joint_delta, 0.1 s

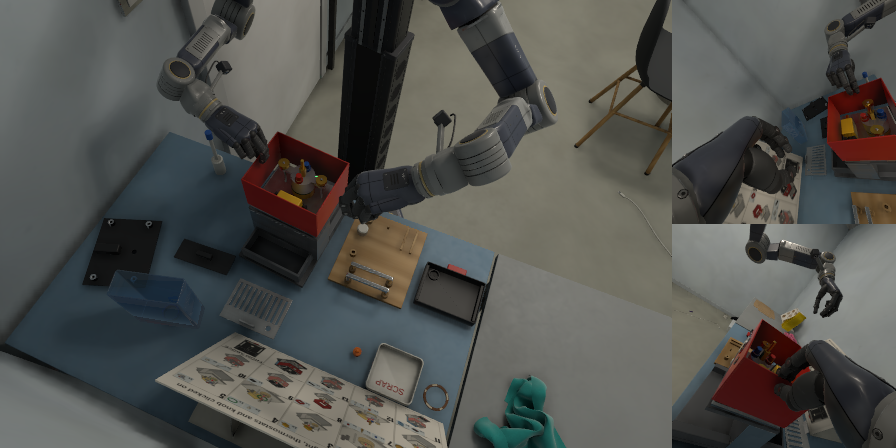R joints 54 20 -69 90 79 -80 -75, 392 -23 251, -2 43 -90, 2 90 42, 0, tips 15 40 123, 25 51 126, 7 52 126, -10 43 55, -22 42 51. L joints 79 51 -67 98 91 -78 -49, 459 271 381, 14 -22 -97, -55 79 -26, 19, tips 15 -30 124, 23 -64 125, 6 -64 126, -10 -40 66, -21 -39 59. Torso joints 779. Base. Camera 842 428 1068, -42 -23 -88, -53 85 4

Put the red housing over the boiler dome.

R504496500499502499493500t509541474i492476487m497475482r500500500l501499500 L500500500500500500500501t500501500i501500500m500500500r500500500l500500500 B500500500
